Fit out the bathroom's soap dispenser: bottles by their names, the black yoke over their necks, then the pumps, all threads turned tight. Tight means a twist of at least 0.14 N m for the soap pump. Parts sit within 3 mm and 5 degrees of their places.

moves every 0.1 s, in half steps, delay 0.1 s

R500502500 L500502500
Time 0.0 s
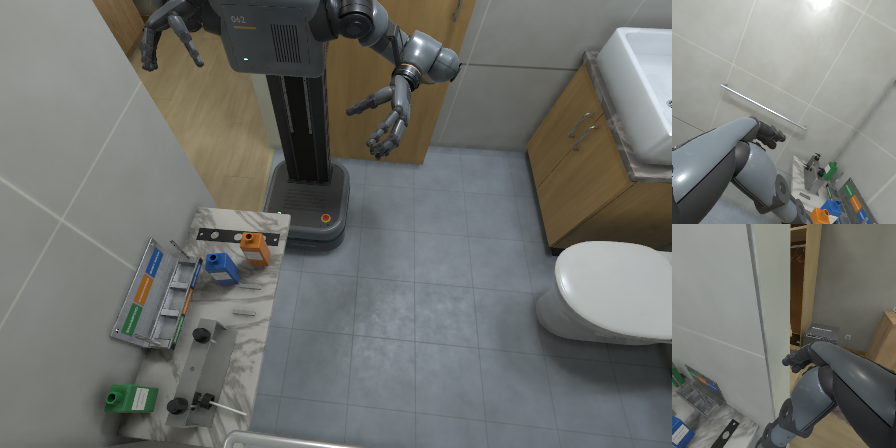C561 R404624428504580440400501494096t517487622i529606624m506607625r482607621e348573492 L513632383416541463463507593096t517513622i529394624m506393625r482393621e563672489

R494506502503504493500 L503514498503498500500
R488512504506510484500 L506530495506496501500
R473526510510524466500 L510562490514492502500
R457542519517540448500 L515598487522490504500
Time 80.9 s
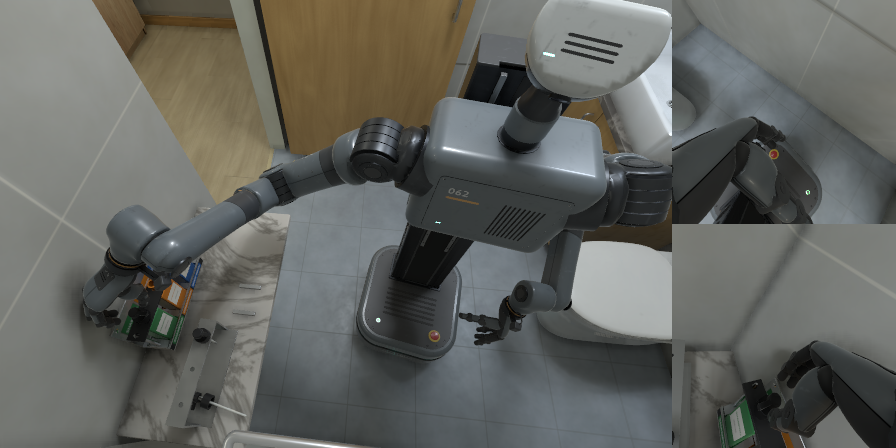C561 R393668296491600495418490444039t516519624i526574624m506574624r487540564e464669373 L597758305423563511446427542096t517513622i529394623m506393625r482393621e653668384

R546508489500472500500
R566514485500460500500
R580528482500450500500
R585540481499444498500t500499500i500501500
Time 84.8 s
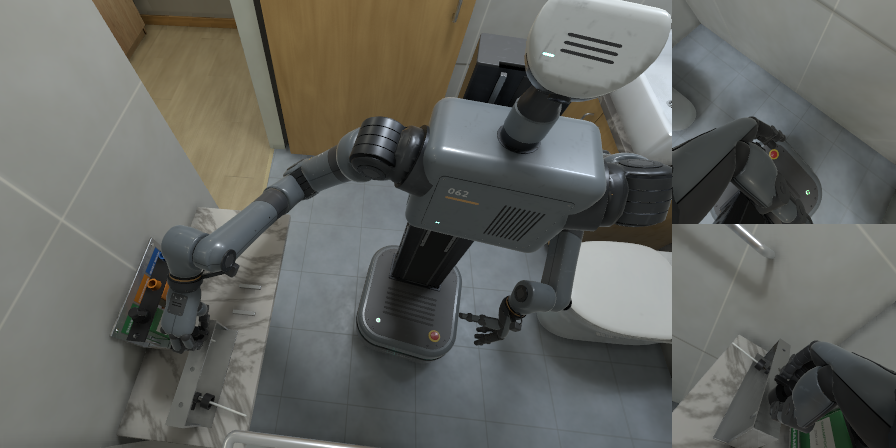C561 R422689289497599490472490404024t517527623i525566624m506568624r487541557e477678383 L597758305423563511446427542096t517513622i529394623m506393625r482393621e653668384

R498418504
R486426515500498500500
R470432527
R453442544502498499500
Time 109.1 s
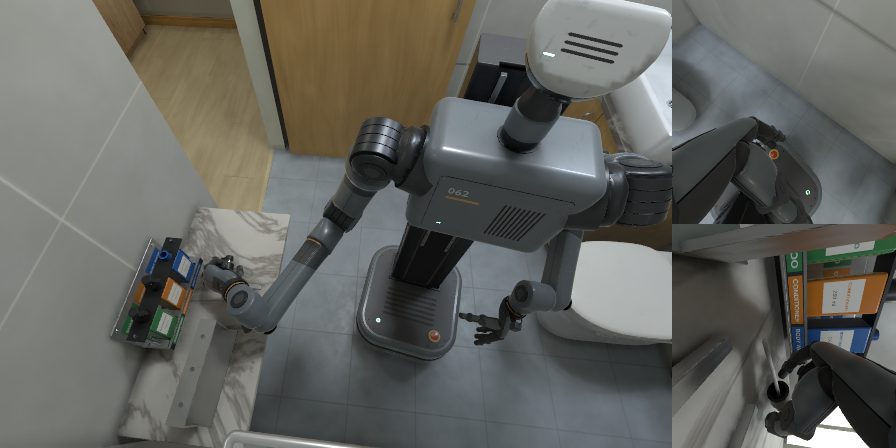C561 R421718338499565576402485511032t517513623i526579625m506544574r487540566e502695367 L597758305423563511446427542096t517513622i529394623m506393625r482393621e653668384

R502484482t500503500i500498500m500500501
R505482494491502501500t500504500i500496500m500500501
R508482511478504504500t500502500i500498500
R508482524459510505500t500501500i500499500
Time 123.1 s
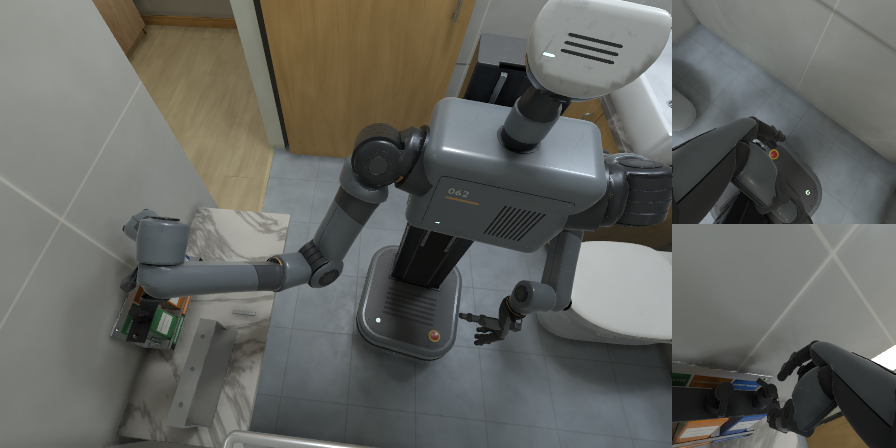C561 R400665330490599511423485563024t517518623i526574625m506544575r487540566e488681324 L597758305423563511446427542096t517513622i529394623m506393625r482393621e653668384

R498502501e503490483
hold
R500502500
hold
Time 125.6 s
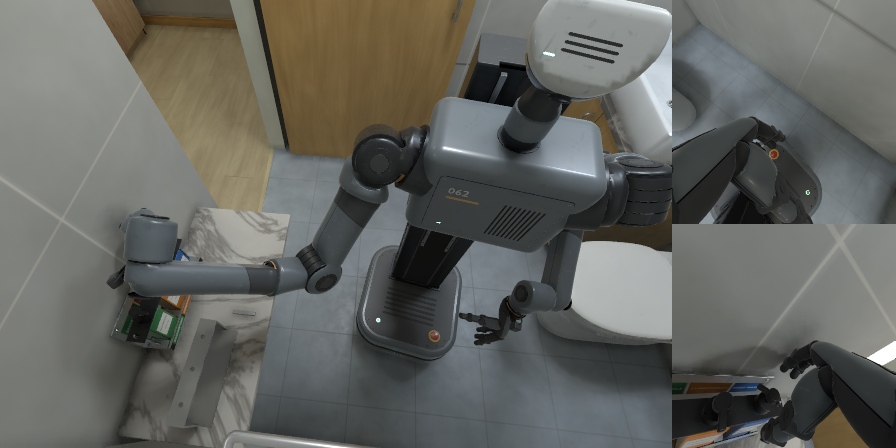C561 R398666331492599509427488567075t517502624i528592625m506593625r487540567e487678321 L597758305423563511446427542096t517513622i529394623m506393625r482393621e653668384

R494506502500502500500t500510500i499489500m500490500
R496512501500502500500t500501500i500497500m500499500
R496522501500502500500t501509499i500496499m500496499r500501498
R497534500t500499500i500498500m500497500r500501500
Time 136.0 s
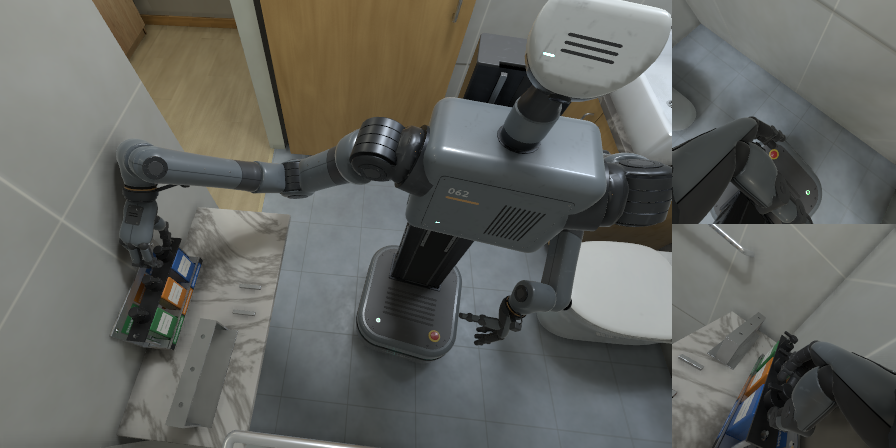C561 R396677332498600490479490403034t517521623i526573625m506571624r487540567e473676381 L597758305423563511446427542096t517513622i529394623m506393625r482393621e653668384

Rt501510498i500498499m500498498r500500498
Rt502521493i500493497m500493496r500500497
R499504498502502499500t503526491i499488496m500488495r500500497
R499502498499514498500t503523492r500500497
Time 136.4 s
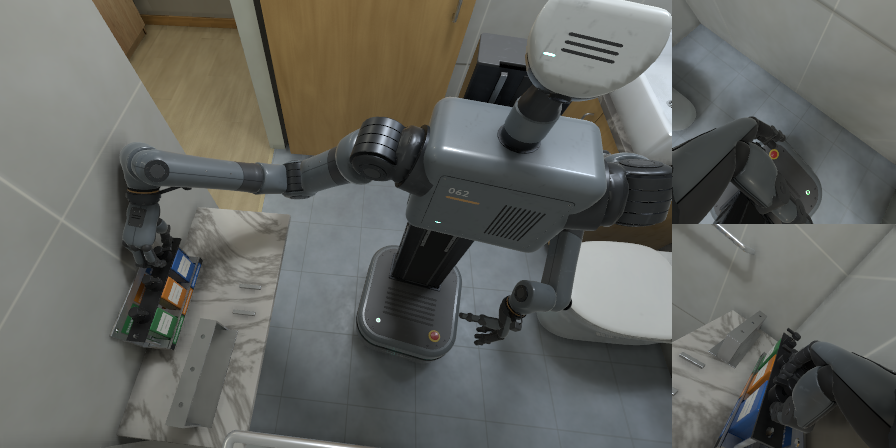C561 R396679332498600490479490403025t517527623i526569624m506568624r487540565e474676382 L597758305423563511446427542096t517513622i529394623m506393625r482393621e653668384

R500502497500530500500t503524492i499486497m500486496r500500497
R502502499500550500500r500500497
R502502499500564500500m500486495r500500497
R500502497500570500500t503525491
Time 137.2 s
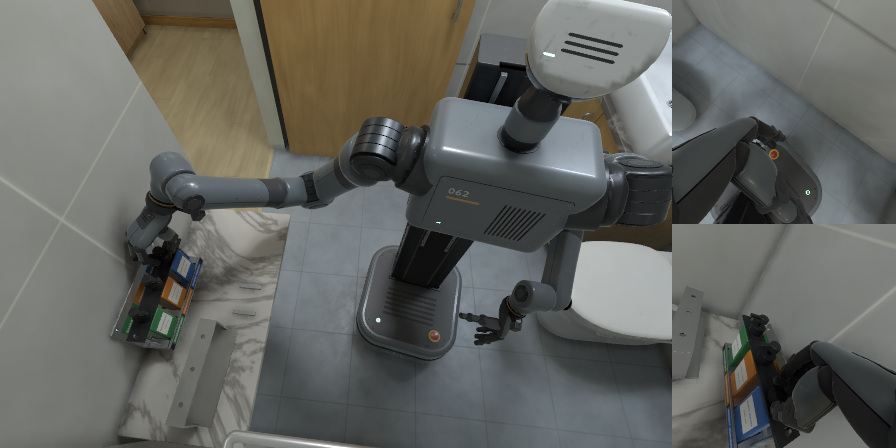C561 R396679332493600494424491436023t516528623i525567624m506567624r487541558e484685379 L597758305423563511446427542096t517513622i529394623m506393625r482393621e653668384

hold
hold
hold
R500504500500516500500
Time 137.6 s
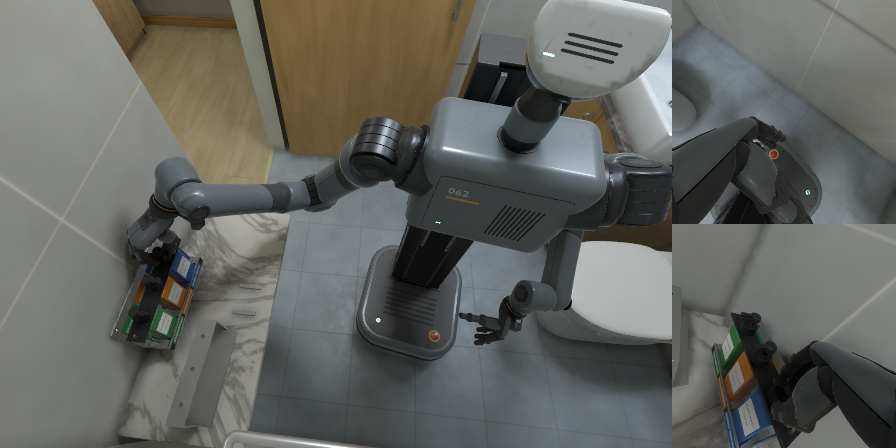C561 R396679331491600495416490447023t516528623i525567624m506567624r487542557e485686378 L597758305423563511446427542096t517513622i529394623m506393625r482393621e653668384

R500504500500530500500
R499502498500528500500
R499502498500518500500
R499502498
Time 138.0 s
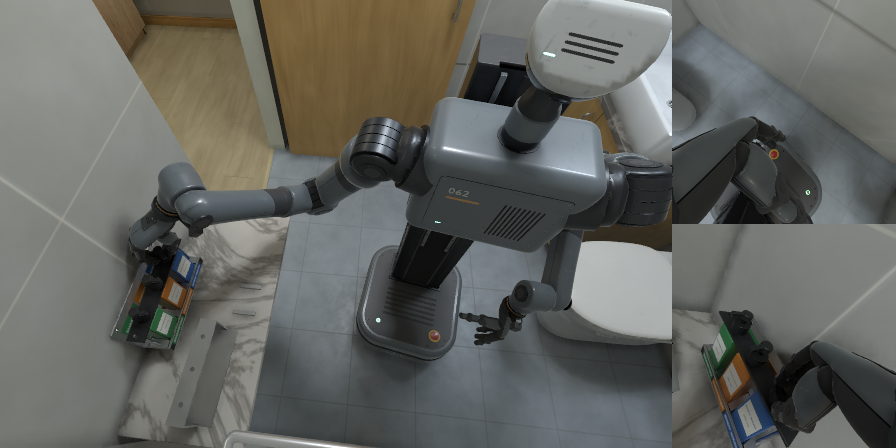C561 R396679331491600497409490460023t515527623i525567624m506567624r487542557e486687376 L597758305423563511446427542096t517513622i529394623m506393625r482393621e653668384

R499502498500504500500
hold
hold
R500502500498482501500
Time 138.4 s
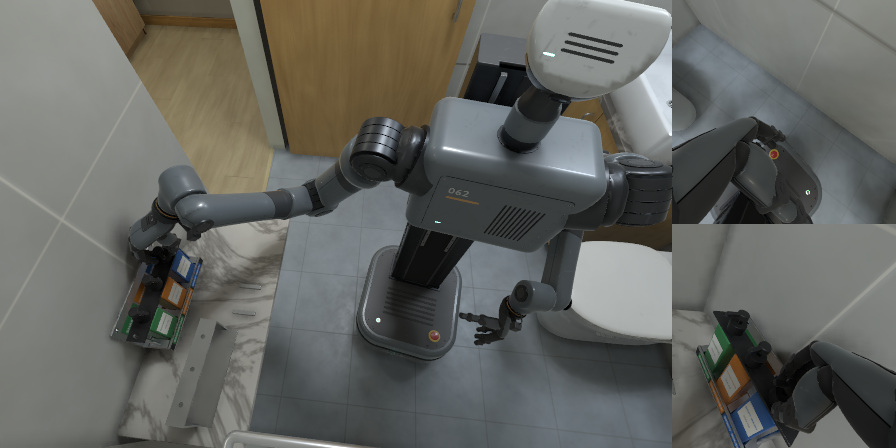C561 R396679331491600497407490464023t515527623i525567624m506567624r487542557e486687375 L597758305423563511446427542096t517513622i529394623m506393625r482393621e653668384

R498502501498462501500
R498504504500440500500
R498504504500422500500e471474525
R500502503500412500500
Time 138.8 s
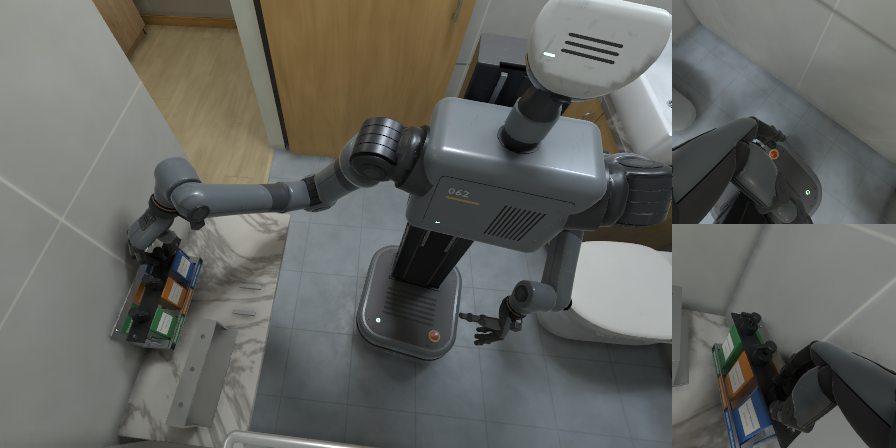C561 R396679331492600495420491441023t518527623i525567624m506566624r487542557e484685379 L597758305423563511446427542096t517513622i529394623m506393625r482393621e653668384

R498502501498412501500t501526491i499487496r500501500
R498502501497430500500
R500502500497450500500t501520494i499490498m500492497
R500500500498474501500t500507498i500497499m500497499
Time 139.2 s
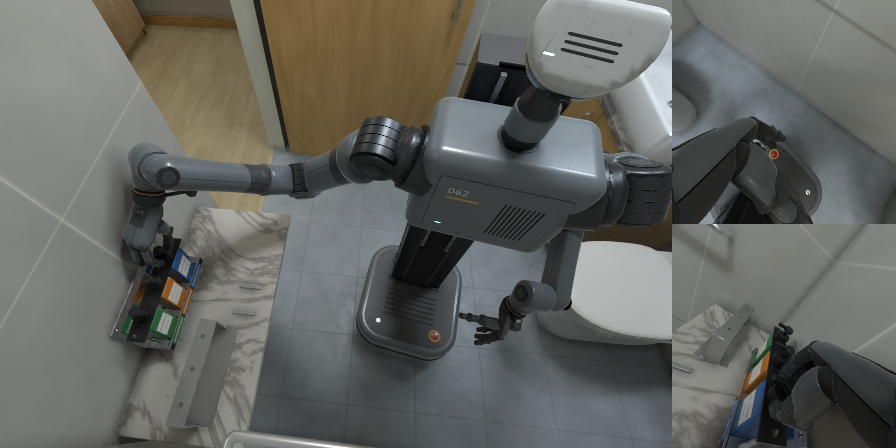C561 R396679332498600491467491406023t519527623i525567624m506566624r486543557e476677383 L597758305423563511446427542096t517513622i529394623m506393625r482393621e653668383

Rt500499500i500501500m500501500r500499500
R500500497500498500500t500499500i500501500m500501500
R502496499500498503500t500499500i500502500m500502500
R506486498494492516500t500499500i500502500m500502500
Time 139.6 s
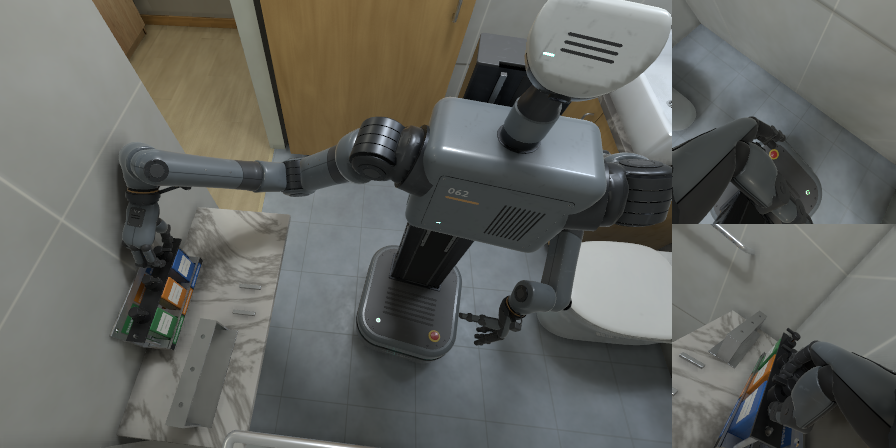C561 R396679332499599490479490403026t519525623i526569624m506567624r486542557e473675383 L597758305423563511446427542096t517513622i529394623m506393625r482393621e653668384

R509478496486486532500t500494500i501506500m500506500r500500502
R508468494478480545500t499487500i501511500m500511500r500499505
R501466494478478548500t498483500i501514501m500514501r500499505
R480478490486484535500t498489500i501509500r500499506
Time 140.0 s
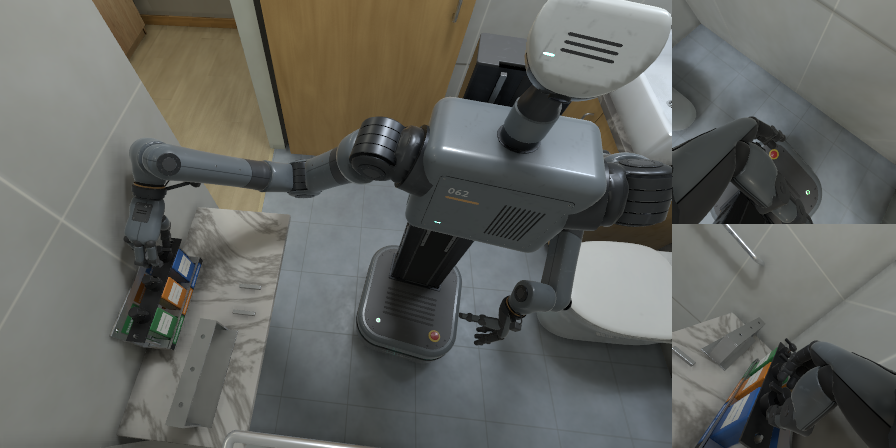C561 R397674331479596480492478403040t519518623i526576624m506574624r487542559e478679384 L597758305423563511446427542096t517513622i529394623m506393625r482393621e653668384

R463494482t499496500m500506500r500499505
R463502465
R477504450500500500500r500500502
R502500444
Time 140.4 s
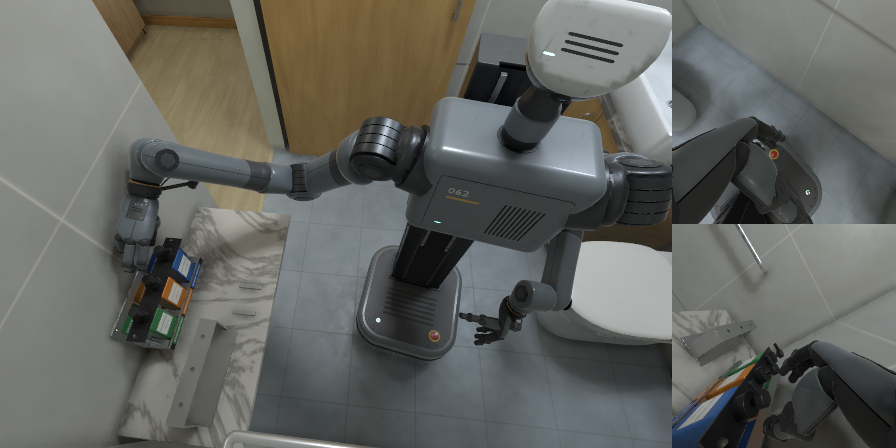C561 R390671326467590472503472404060t517508623i527585624m506585624r487540565e476678381 L597758305423563511446427542096t517513622i529394623m506393625r482393621e653668384

R525498450e506514478
R544498466
R555502488
R554502513
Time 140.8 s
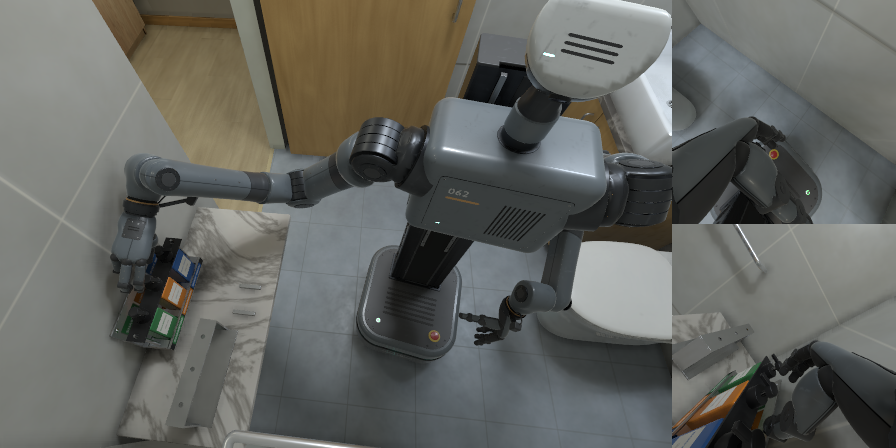C561 R394671316467590472503471404060t517508623i527585624m506585624r487540566e477681377 L597758305423563511446427542096t517513622i529394623m506393625r482393621e653668384

R545502535
R525502549
R502502555
R477502551
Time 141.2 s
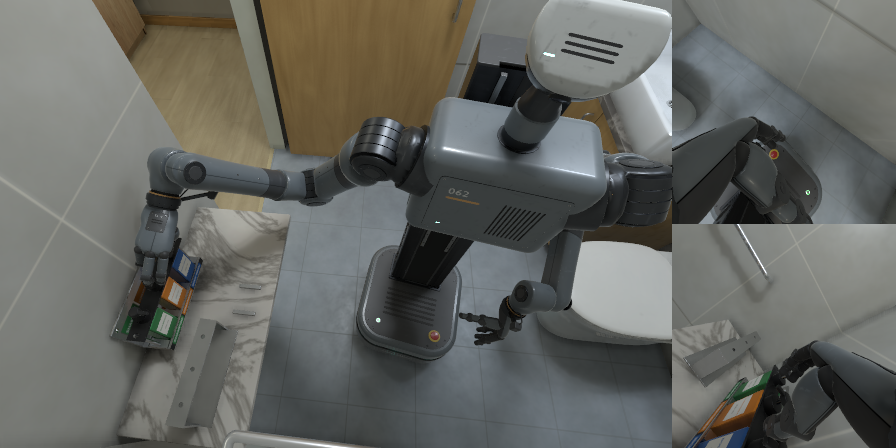C561 R403670320466590472503471404059t517509624i527585624m506585624r487540566e484684382 L597758305423563511446427542096t517513622i529394623m506393625r482393621e653668384

R458502538t500498500
R446502517
R443502492t499497500
R454502467
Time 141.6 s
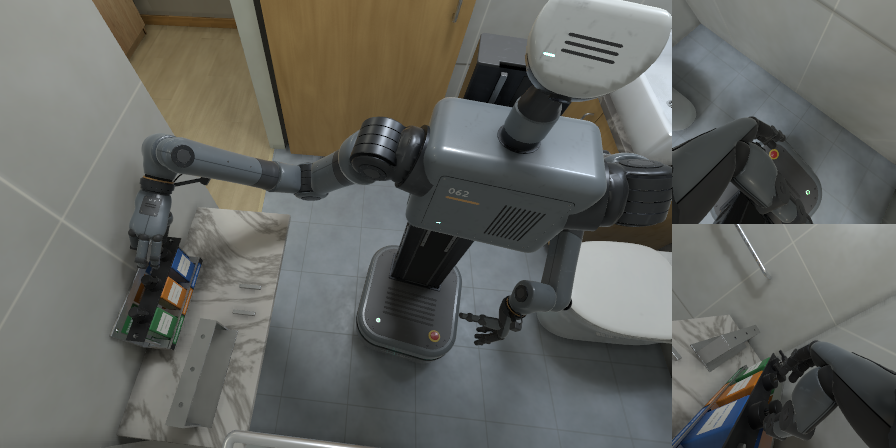C561 R396670330467590472503471404059t518510624i527585624m506585624r487540566e480681384 L597758305423563511446427542096t517513622i529394623m506393625r482393621e653668384

R472502451t498498500
R498500445t498500500
R520500446
R541500461t499503500
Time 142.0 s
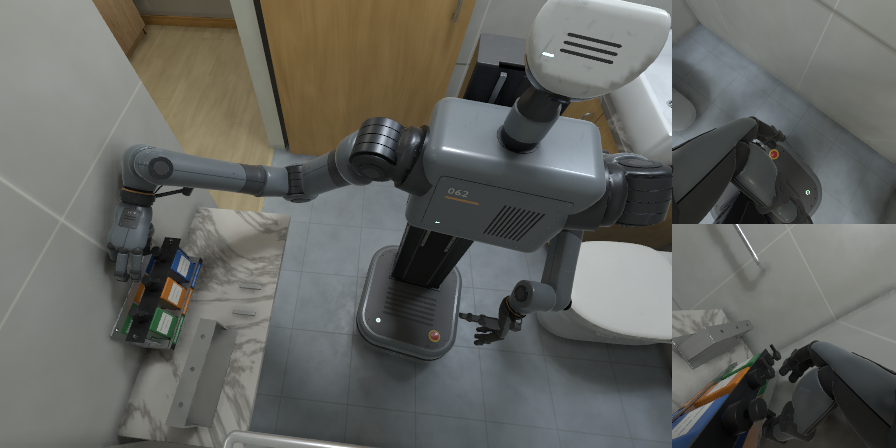C561 R390670321467590472503472404063t516505624i527585624m506585624r487540566e474678380 L597758305423563511446427542096t517513622i529394623m506393625r482393621e653668384

R553500481
R555502508t501504500e537524508
R550502528t503503500
R529502548t504502500
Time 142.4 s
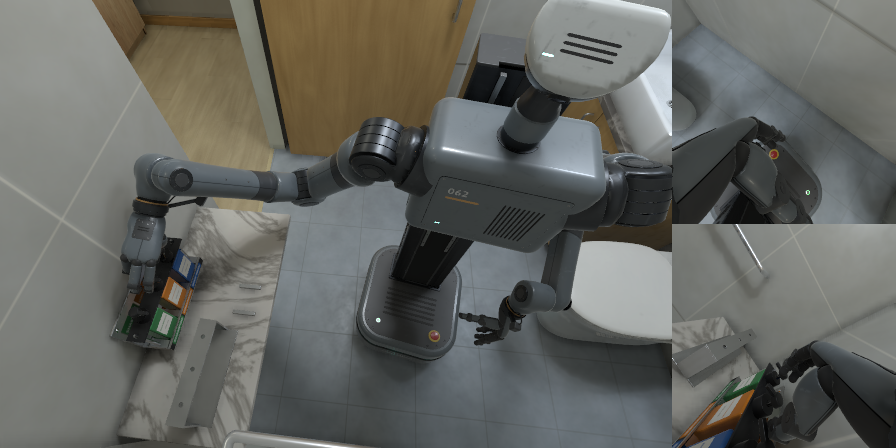C561 R398670316466590472504471404061t513507623i527585624m506585624r487540566e480682380 L597758305423563511446427542096t517513622i529394623m506393625r482393621e653668384

R508504556t504500500
R481504553t503498500
R462504542t501497500
R447502519t500496500
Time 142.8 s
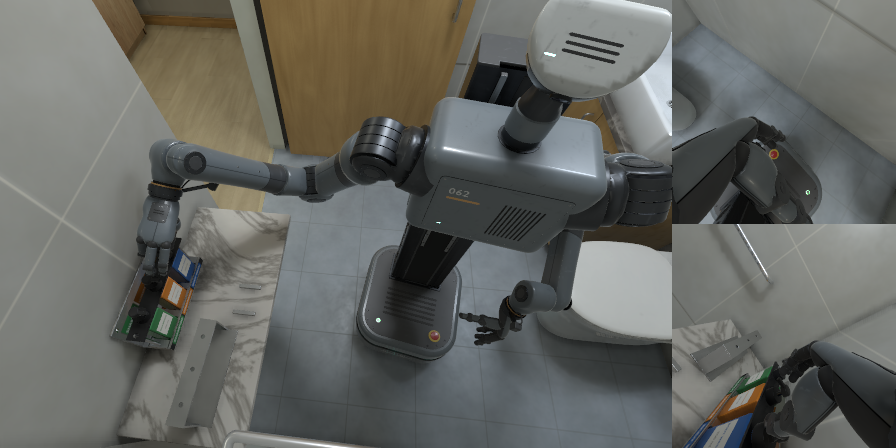C561 R402670327466590472504471404057t518512623i527585624m506585624r487540566e484683384 L597758305423563511446427542096t517513622i529394623m506393625r482393621e653668384

R443500496t499496500
R452500471t498496500
R467502455t497497500
R493502446
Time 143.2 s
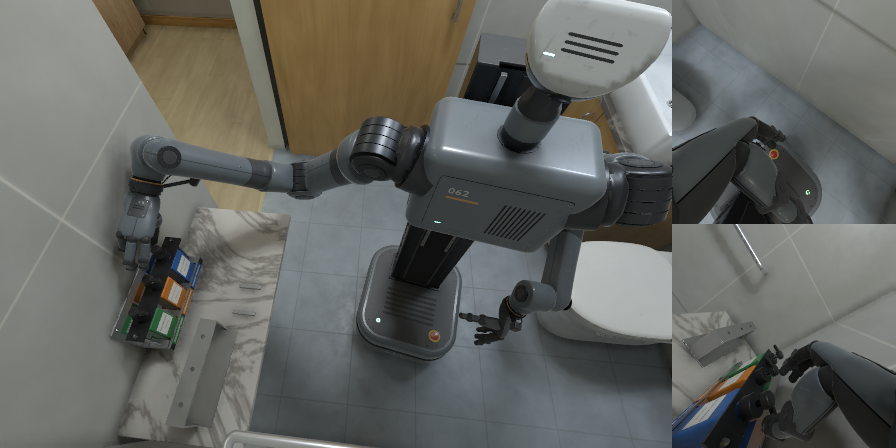C561 R391670327467590472503471404061t519507623i527585624m506585624r487540566e476678382 L597758305423563511446427542096t517513622i529394623m506393625r482393621e653668384

R515500445t498501500
R534500458t498503500
R541500475t499504501
R536502492t500504501
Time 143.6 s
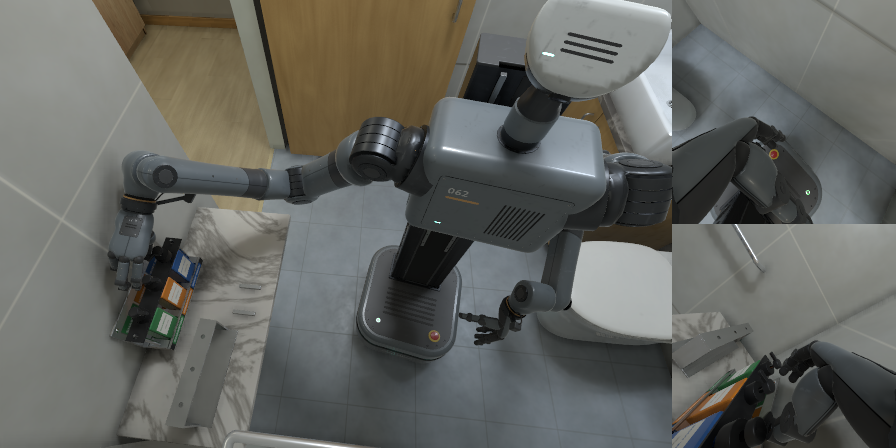C561 R393670317467590472503472404064t515505623i527585624m506585624r487540566e475679379 L597758305423563511446427542096t517513622i529394623m506393625r482393621e653668384

R523500498t502504501
R509494499t503503500
R494486499499502498500t503501500i500499500m500499500
R488480504499512496500i500498500m500498500
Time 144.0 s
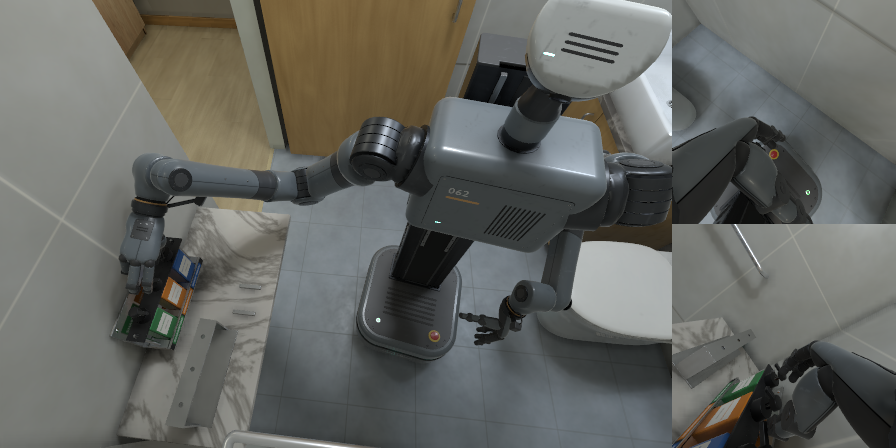C561 R398669315467590472504472404059t515510624i527585624m506585624r487540566e478681380 L597758305423563511446427542096t517513622i529394623m506393625r482393621e653668384

R487482509499528488500t501504500i500495500m500496500r500500499e495500489
R492490520499548481500t500512499i499491500m500492499r500500497e509510491
R498500531500564476500t500503499i500496500m500496500r500500501e519516496
R500506537499572471500t500501499i500498500e520516493
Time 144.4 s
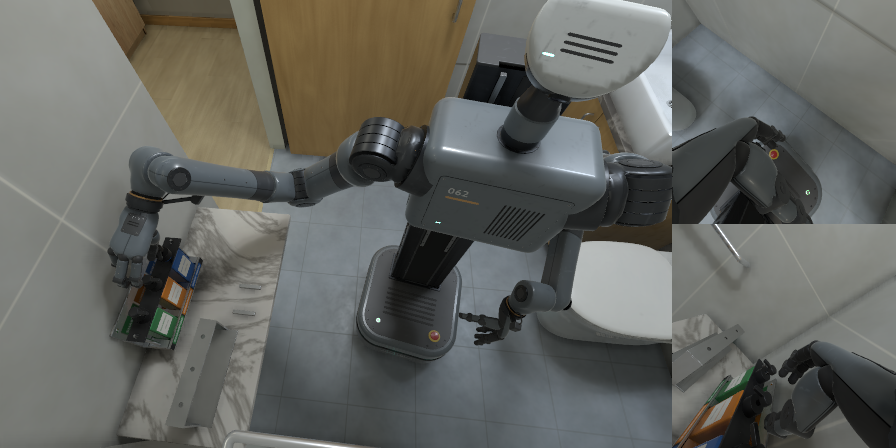C561 R396665318469592478482471406049t517514624i527579624m506581624r487541565e477681378 L597758305423563511446427542096t517513622i529394623m506393625r482393621e653668384

R500506537499574471500t500504500i500496500m500497500r500500501
R498508536499574471500t500500501i500500501m500500501r500500501
R497508534500570473500t500506500i500497500m500497500r500500499
R498506528501558477500t500501500i500499500r500500501
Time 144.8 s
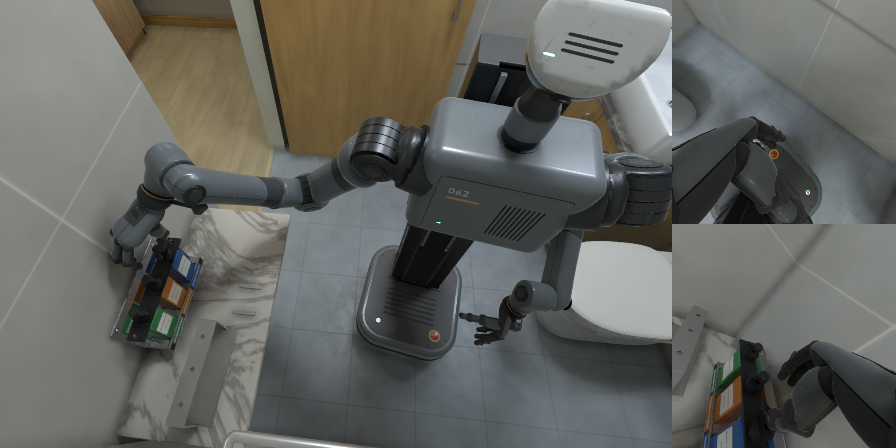C561 R396666326481598491431480431042t517518623i526576625m506577624r487540566e480683376 L597758305423563511446427542096t517513622i529394623m506393625r482393621e653668384

R499504523500542483500t500504499i500497499r500500499
R499504513499522491500t500499500i500499500m500498500r500500501
Ri500501500m500499500
Ri500501500
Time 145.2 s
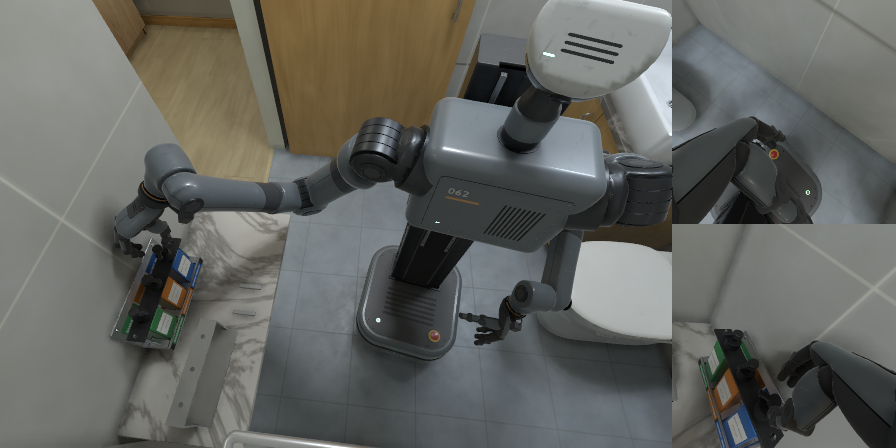C561 R396667331491599495410490457037t517521623i526574624m506575624r487540566e479683374 L597758305423563511446427542096t517513622i529394623m506393625r482393621e653668384

hold
R502504499
R500512500r500500499
R500524500
R500540500502500499500
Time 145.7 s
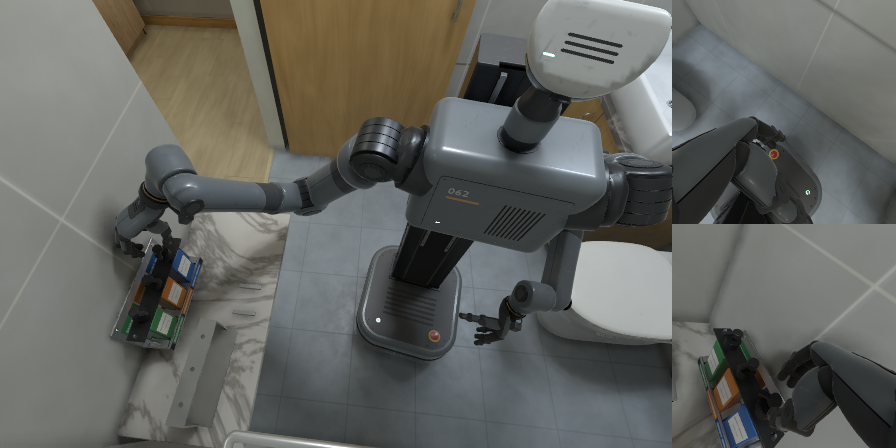C561 R396668331491599495410490457039t517519623i526575624m506575624r487540567e480684374 L597758305423563511446427542096t517513622i529394623m506393625r482393621e653668384

R500550500t500502500i500498500m500498500
R500542500t500508500i499493500m500492500
R500530500t500502500i500498500m500498500
R501518502t500508499i500497500m500497499r500500499
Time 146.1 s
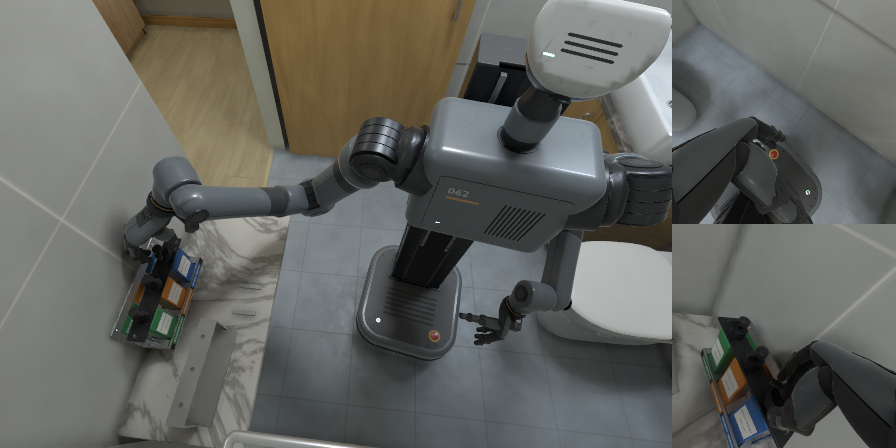C561 R396676331491600496410491457034t517522623i526572624m506572624r487540566e484686375 L597758305423563511446427542096t517513622i529394623m506393625r482393621e653668384

Rt501517496i500494499m500494498r500500497
Rt502527491i499487497m500488496
Rt503525491i499488496m500487495r500500497
Rt503525491i499486496m500486495r500500497
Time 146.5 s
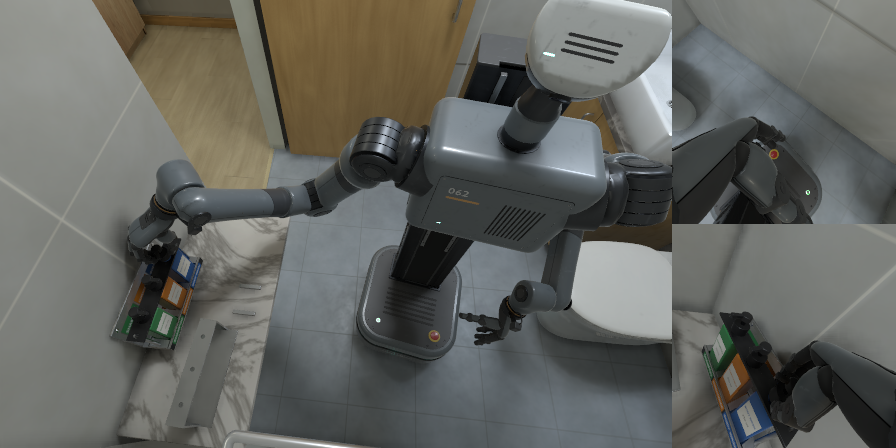C561 R396678332491600496410491457023t517529622i525568624m506569624r487540564e486687375 L597758305423563511446427542096t517513622i529394623m506393625r482393621e653668384

R499500498500496500500r500500497
R499498498500482500500m500486495r500500497
R500498500500464500500r500500497
R500498503500444500500
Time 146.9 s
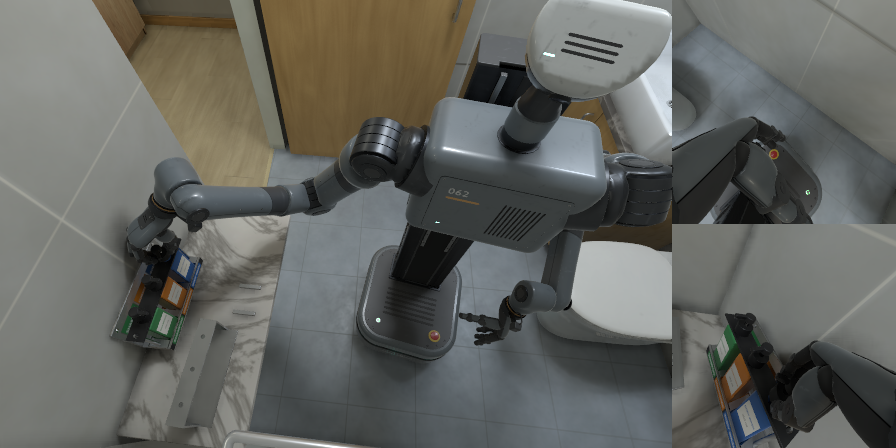C561 R396678331492600496413491452023t517529623i525567624m506568624r487540560e485686376 L597758305423563511446427542096t517513622i529394623m506393625r482393621e653668384

R500498503498428501500t502524492i499488497m500487496r500501498
R500498503498420501500
R498498504500418500500
R497498502499432498500t503522493i499490498m500488496r500501499
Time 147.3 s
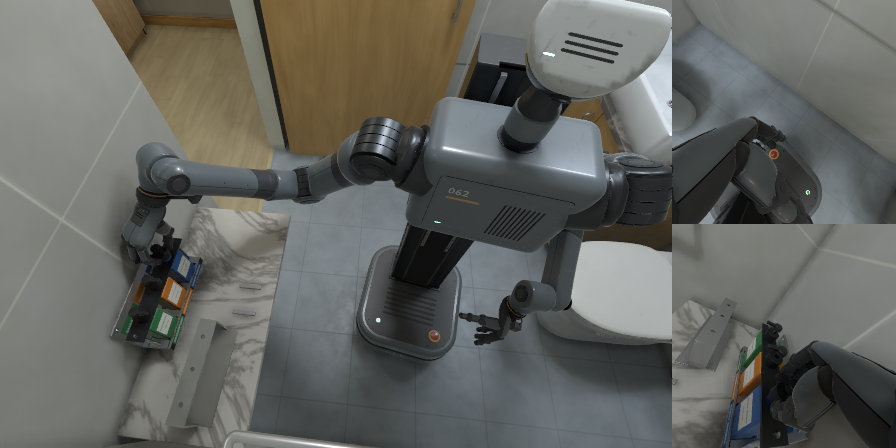C561 R396677332496600492452491413023t516528623i525567624m506568624r487541557e479681381 L597758305423563511446427542096t517513622i529394623m506393625r482393621e653668384

R498498501499452498500t503521493m500489496
R500500500500476500500t503520493i499491497r500501499
R500500500500492500500t502519494i499491497m500490496
hold
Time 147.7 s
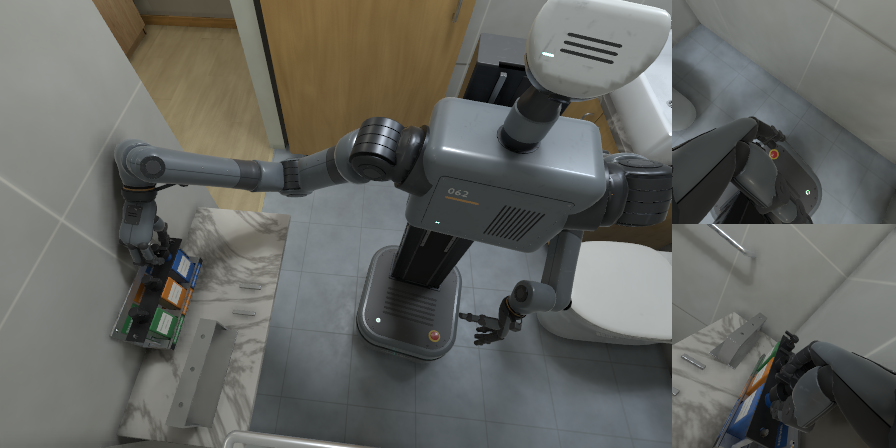C561 R396677332499600491481491402023t517528623i525567624m506568624r486542556e472675382 L597758305423563511446427542096t517513622i529394623m506393625r482393621e653668384

Rt502520494
hold
R500506500500502500500t503521493m500489496
R500508500
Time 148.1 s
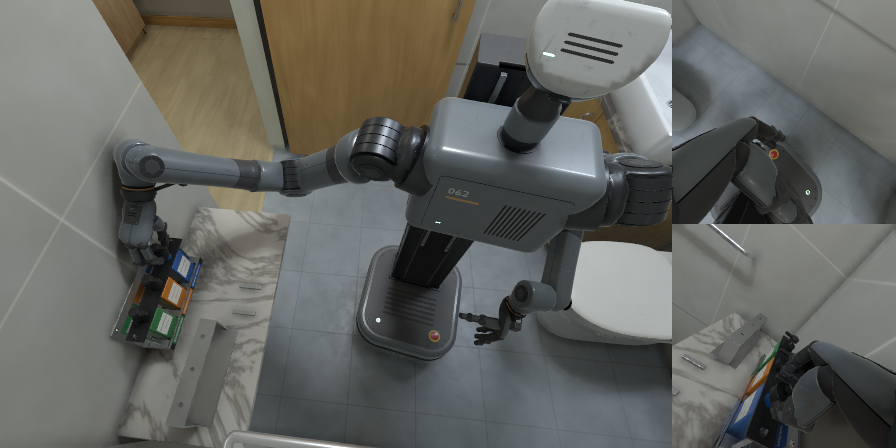C561 R396677332499600491481491402023t517528623i525567624m506568624r486543556e472674382 L597758305423563511446427542096t517513622i529394623m506393625r482393621e653668384

R500510500500502500500
R500510500500502500500
R502508499t502522493i499490498
R502506499500504500500
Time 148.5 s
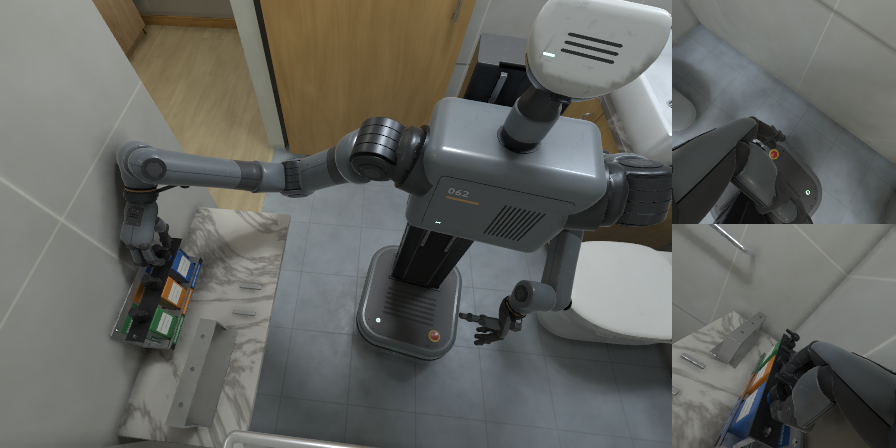C561 R396678332499600491479491403023t517528623i525567624m506568624r486543556e473675382 L597758305423563511446427542096t517513622i529394623m506393625r482393621e653668384

R502504499500516500500e513514493
R502504499500532500500
R500504497500552500500
R499504498500564500500
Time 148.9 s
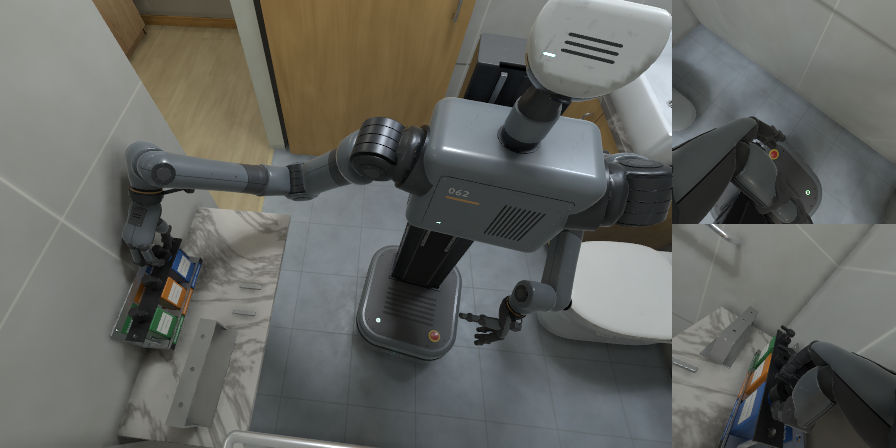C561 R396678332498600491463491408023t516528623i525567624m506568624r486543556e475678381 L597758305423563511446427542096t517513622i529394623m506393625r482393621e653668384

R499504498500558500500t503520493i499491497
R500504497501544502500
R499502498500524503500
hold
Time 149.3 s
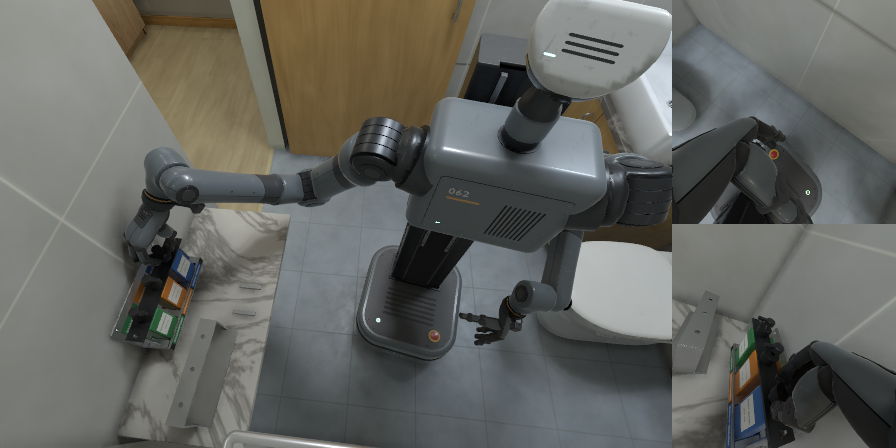C561 R396679332494600494431491428023t516528623i525567624m506568624r486543556e482683380 L597758305423563511446427542096t517513622i529394623m506393625r482393621e653668384

R500502500500500500500t504522493
hold
Rt503517495i499492498m500491497
R500502500500496500500t501506499i500497499m500497499
R500500500500490500500t499500500i500501500m500501500
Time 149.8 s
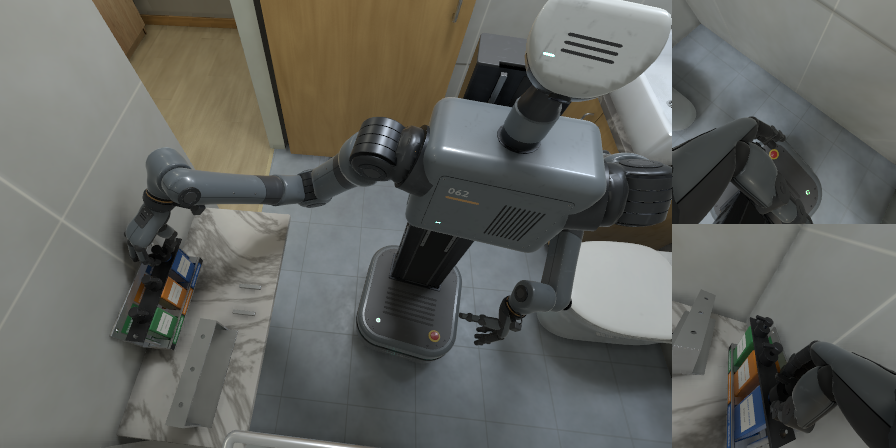C561 R396679332494600493430491429023t517528623i525567624m506568624r486543556e482684380 L597758305423563511446427542096t517513622i529394623m506393625r482393621e653668384

R498498501500476500500t499499500i500501500
R498498501500460500500t500499500i500502500m500502500
R498498501498444501500t500498500i500502500m500502500
R500498503497438502500t500494500i501506500m500506500r500499502
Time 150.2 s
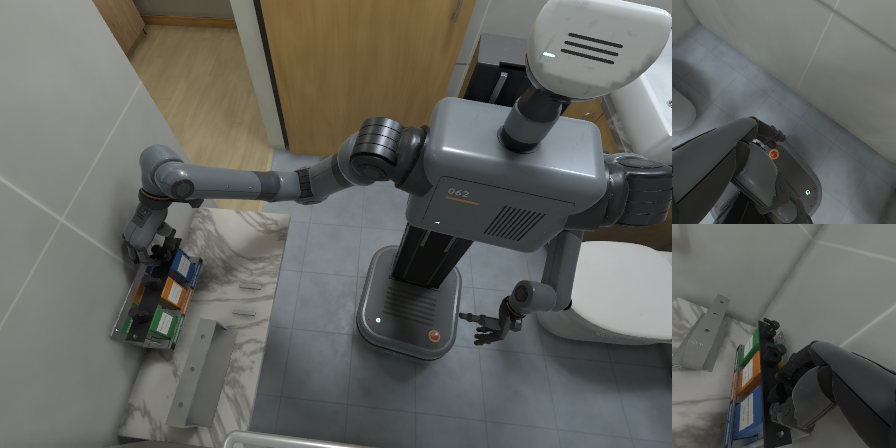C561 R396678332495600493444491418028t517525623i526569624m506570624r486543556e480681381 L597758305423563511446427542096t517513622i529394623m506393625r482393621e653668384

R504488499494448516500t500487500i501511500m500511500r500499505e486488501
R512478496489462533500t500484500i501513500m500513500r500498506
R523468491482466547500t500489500r500498506
R532466487480468551500r500499505
